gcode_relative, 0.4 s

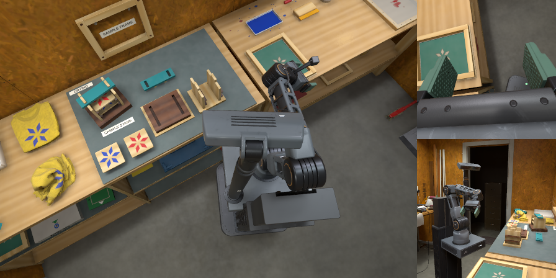R 323 -132 313, 31 -76 -57, -93 -37 -2, 94. Base. Camera -210 254 1168, 34 0 -94, -8 -100 -3

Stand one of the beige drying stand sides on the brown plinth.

M100 (base) 16.8 1.5 10.9
